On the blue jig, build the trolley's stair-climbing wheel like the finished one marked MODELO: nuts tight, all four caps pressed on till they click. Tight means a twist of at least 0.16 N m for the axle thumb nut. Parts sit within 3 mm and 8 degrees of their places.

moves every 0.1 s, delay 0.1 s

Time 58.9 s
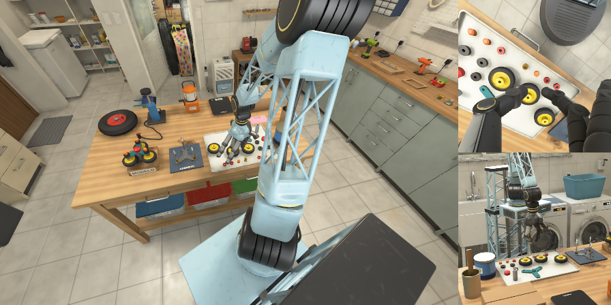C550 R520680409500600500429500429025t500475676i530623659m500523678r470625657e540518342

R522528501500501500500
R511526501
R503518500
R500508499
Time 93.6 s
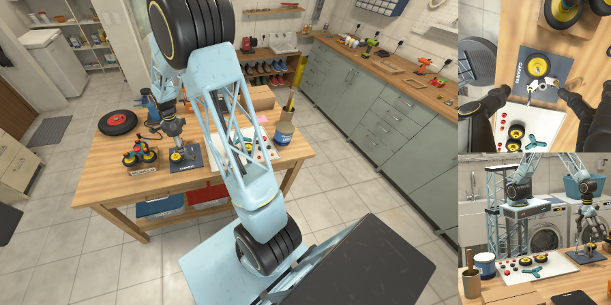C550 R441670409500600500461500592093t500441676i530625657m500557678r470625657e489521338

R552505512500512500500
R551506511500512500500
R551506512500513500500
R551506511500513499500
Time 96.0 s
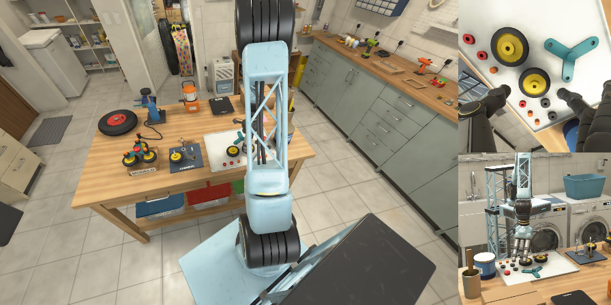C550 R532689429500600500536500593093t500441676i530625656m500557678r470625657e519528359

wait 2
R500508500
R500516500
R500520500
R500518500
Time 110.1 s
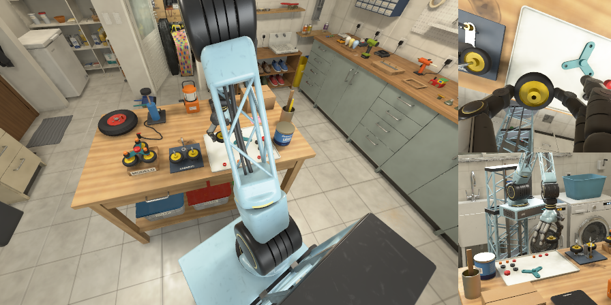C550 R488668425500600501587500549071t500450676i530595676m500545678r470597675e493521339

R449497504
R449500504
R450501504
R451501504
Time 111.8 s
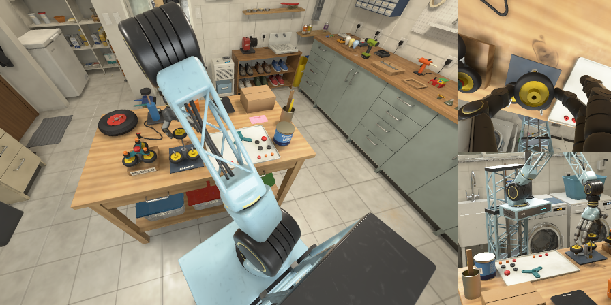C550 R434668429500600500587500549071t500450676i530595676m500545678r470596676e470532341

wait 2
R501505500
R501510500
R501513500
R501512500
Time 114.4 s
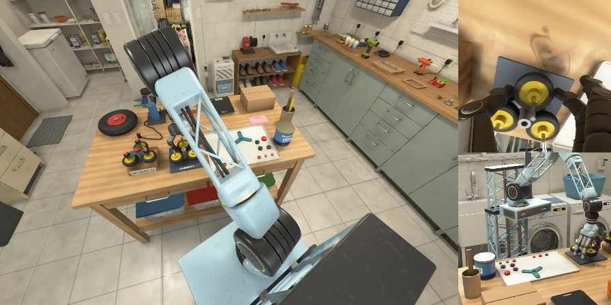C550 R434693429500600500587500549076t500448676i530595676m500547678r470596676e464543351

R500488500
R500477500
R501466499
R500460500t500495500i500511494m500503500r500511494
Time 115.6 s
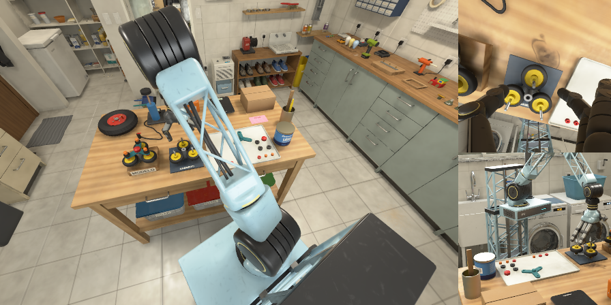C550 R434672429500600500587500549096t500437676i530622660m500557678r470624658e469534343

Rt500489502i500502498m500516502
Rt500480502i500503497m500526501
Rt500477500i500504496m500527499
Rt500484499m500518498
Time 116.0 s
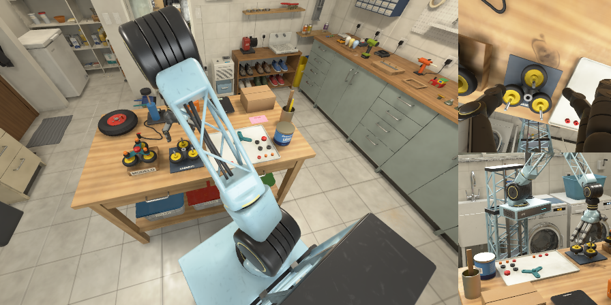C550 R434672429500600500587500549131t500423678i530621660m500578680r470624657e469534343

Ri500505496
Rt500493498
Rt500495499i500503497
R502499500t500499499m500498500
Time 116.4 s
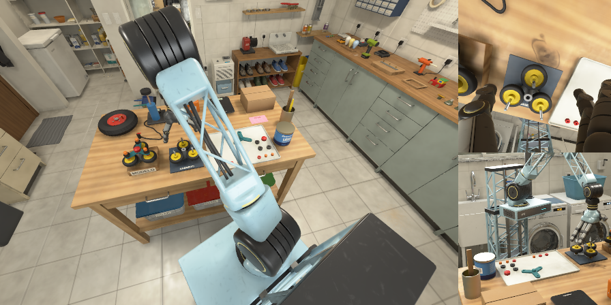C550 R434672429500600500587500549152t500409677i530625657m500591678r470625657e469534343

R509496497500499500500t500505500m500495500
R519494493500498500500t500509500m500492500
R532496489500497500500t500510499m500491499
R542502486500496500500t500510499m500490499
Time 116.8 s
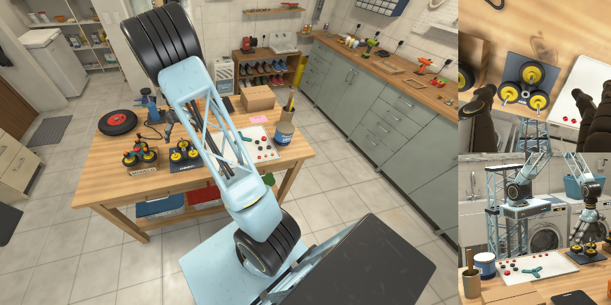C550 R440671427500600500586500551145t500415677i530625657m500583678r470625657e474530341

R547506484500495500500t500508499m500490500
R548508483500495500500t500507499m500490500
R548510483500495499500t500506500m500489500
R548511484500495499500t500507500m500489500
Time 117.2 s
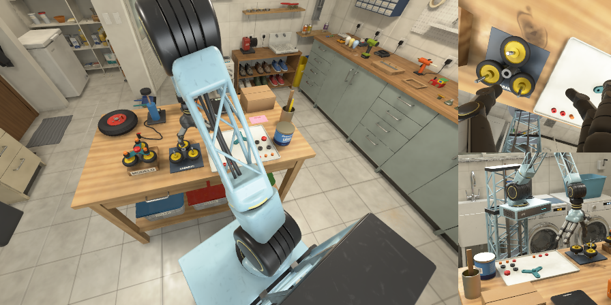C550 R460674420499600500582500557122t500425676i530625657m500570678r470625657e484524339

R548511484499495500500t500507500m500489500
R547511484499495500500t500508500m500489500
R546513484500496499500t500508500m500489500
R543514484500496499500t500508500m500489500
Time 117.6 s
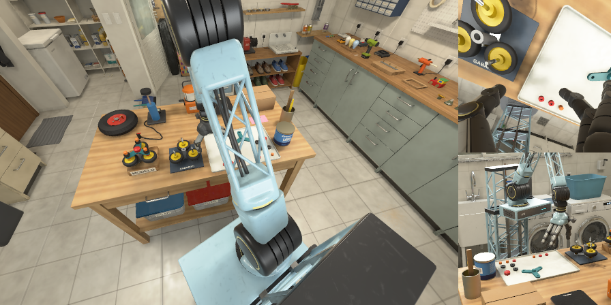C550 R481679413499600500578500563100t500433676i530625657m500557678r470625657e493521339

R541514485500496500500t500509500m500488496
R540516487500496500500t500509500m500488490
R536520488500496499500t500509500m500489486
R529523490500497499500t500509500m500490487
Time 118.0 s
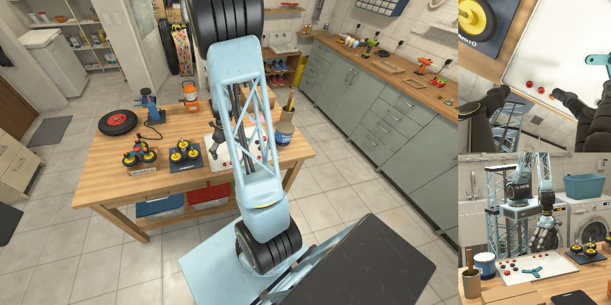C550 R499686406500600500574500568075t500442676i530625657m500540671r470625657e501520343

R518523494500498500500t500509498m500491492
R510520497t500510493m500490496
R503512499t500511488m500496499
Rt500511485m500497500
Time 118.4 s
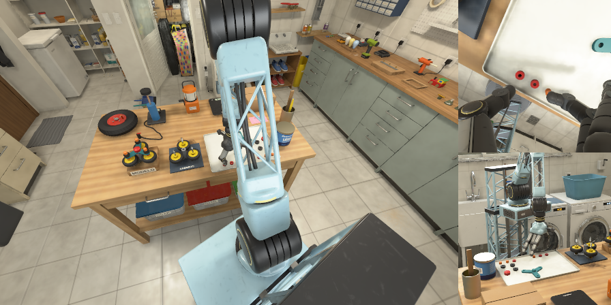C550 R506695404500600500572500570048t500456670i530625657m500528660r470625657e504524349

Rt500510488m500497500
Rt500509493
Rt500507498
Rt500506500
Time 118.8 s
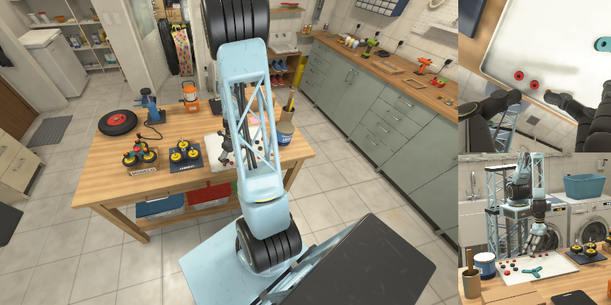C550 R506695404500600500572500570034t500468657i530625657m500525660r470625657e503524349

Rt500496503i500498502m500496498r500499501
Rt500503500i500500501m500501500r500500499
Rm500501500
Rt500504499r500501499
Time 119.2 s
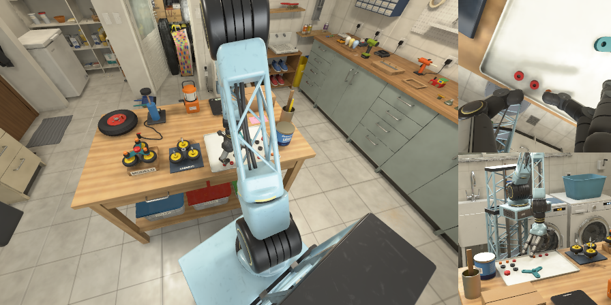C550 R506695404500600500572500570032t500469659i530625657m500524660r470623658e503524349

hold
Ri500501499
R500501499
R501508499
R501516499i500502498
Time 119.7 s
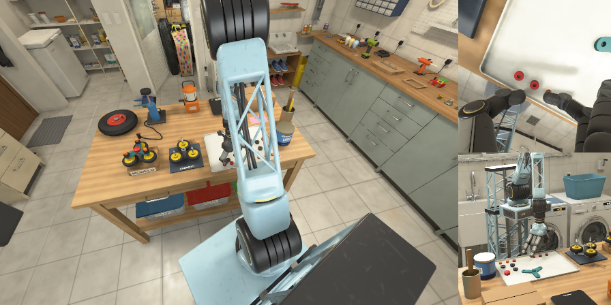C550 R506695404500600500572500570030t500472658i530623658m500525660r470625657e503524350

R500520500
R500518500
R500515500
R500511500
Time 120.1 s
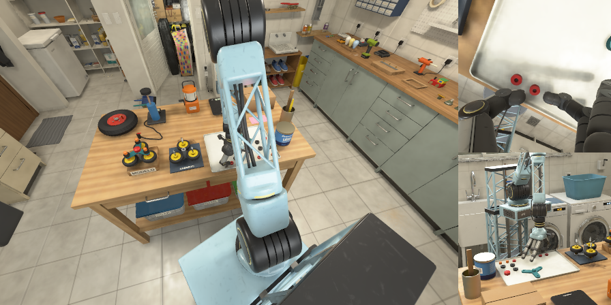C550 R506703403500600500572500570030t500472658i530623659m500525660r470625657e503529357

R500506500
hold
hold
hold
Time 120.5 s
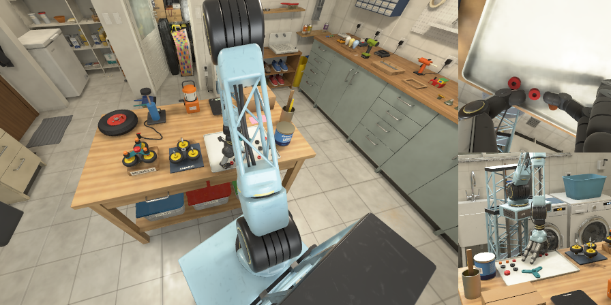C550 R506706404500600500572500570030t500472658i530623659m500525660r470625657e503530358

hold
Rt500502500i500502498m500498500
Rt500505500m500495500
hold
Rt500504500m500495500
Rt500503500m500495500
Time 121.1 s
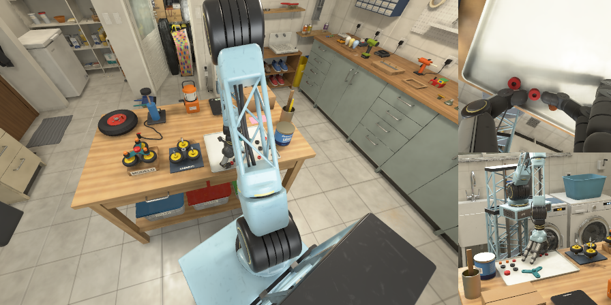C550 R506706404500600500572500570020t500477658i530622659m500520660r470625657e503530358

Rt500503500m500495500
Rt500503499m500495500
Rt500499499m500499500
Rt500501498i500501499m500497498r500498502
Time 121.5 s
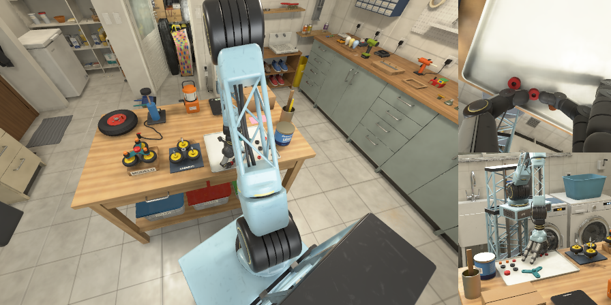C550 R506706404500600500572500570015t500478658i530622659m500517660r470625657e503530358

Ri500498501m500496497r500493506
Rt500503499i500497503m500495498r500493506
R500498500i500497502m500497499r500492506
R500496500i500498501r500492506
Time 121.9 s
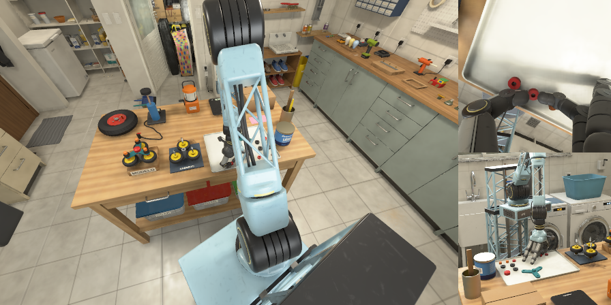C550 R506705404500600500572500570013t500479657i530617663m500515659r470618663e503530357

R500495500t500504499i500497502m500496499r500492506
R500493500i500493505m500495498r500492505
R500487500t500505499i500492505m500494498r500492505
R499478500t500505498i500492505m500492497r500492505
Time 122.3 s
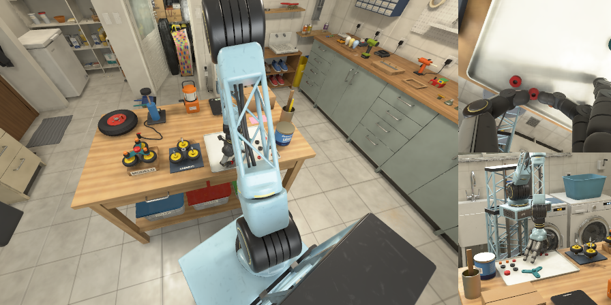C550 R506702403500600500572500570013t500479658i530611668m500515660r470608670e503527354

R496465500i500492505r500492505
R491456501500501500500i500492505r500493504
R483453502499503499500i500492505m500492496e497479462
R473457503499504499500e494484467
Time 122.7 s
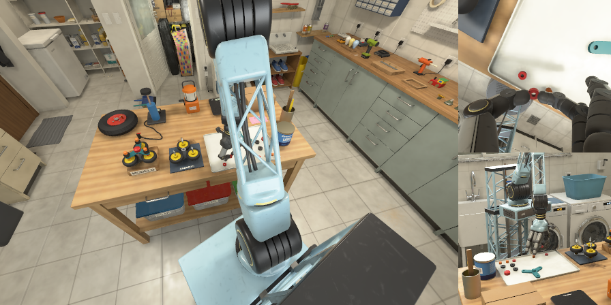C550 R502684404500600500573500568012t500479658i530601674m500515660r470599674e503518340

R463467506500505500500r500497501
R454477507500506500500
R449488507499507500500
R448496507499507500500r500498501
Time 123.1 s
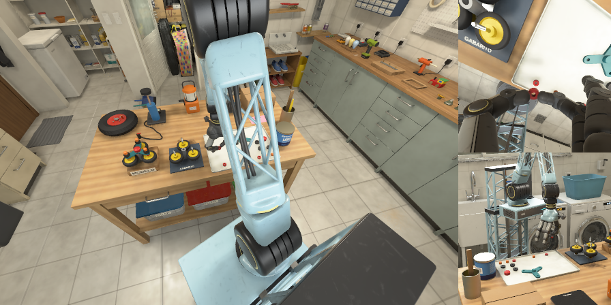C550 R483673407500600500579500561012t500479658i530598675m500515660r470596676e496516332

R449501507500506500500
R450501507500506500500
R453501507500507501500
R458502506500506501500
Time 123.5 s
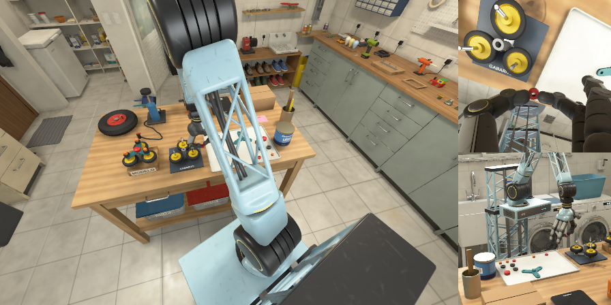C550 R462674410501600500585500553012t500479658i530598675m500515660r470595676e485521333

R467502505500504501500
R477502503500503500500
R489501502
R497500500501500501500
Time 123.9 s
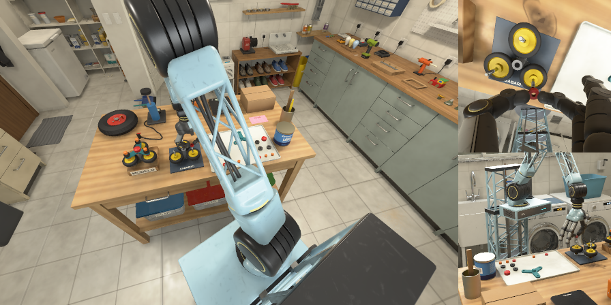C550 R451674412501600499587499549012t500479658i530598675m500515660r470595676e478524334

hold
hold
hold
hold
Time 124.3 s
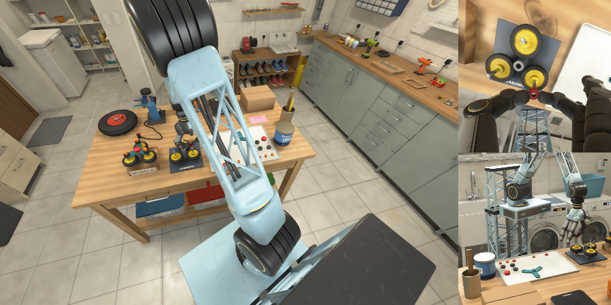C550 R451674411500600500587500549012t500479658i530598675m500515660r470595676e479523334

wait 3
R501504501
R501509502
R501511502
R500511501
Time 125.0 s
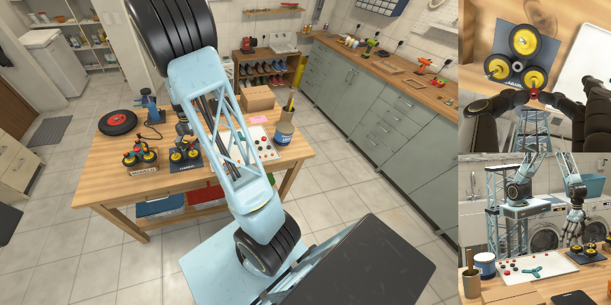C550 R452678412500600500587500549012t500479658i530598675m500515660r470595676e478525336

R500512500t500505498m500491495
R500515500
R500517500
R500516499
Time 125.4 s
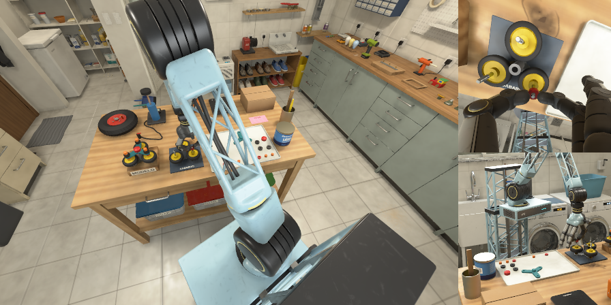C550 R451683412500600500587500549012t500479659i530598675m500515660r470595676e476528339

R500513499
R500510500
R500506500
hold
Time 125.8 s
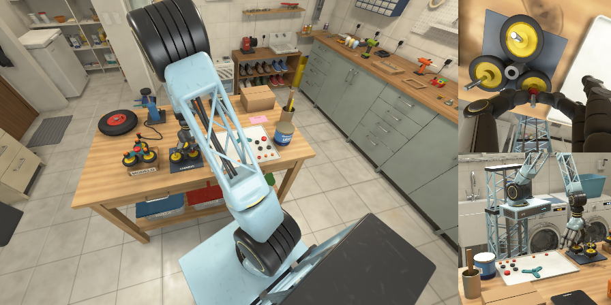C550 R451688412500600500587500549012t500479659i530598675m500515660r470595676e474530341

hold
Rt500503499m500496498
Rt500500499m500499500
Rt500499500m500501500
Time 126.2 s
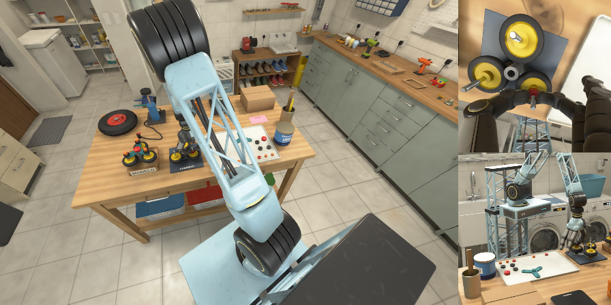C550 R451688412500600500587500549013t500479658i530598675m500515660r470595676e474530341

hold
Rt500498500m500502500
Rt500498500m500502500
Rt500495500i500511494m500506500r500512494
Rt500493500i500518488m500509500r500519490
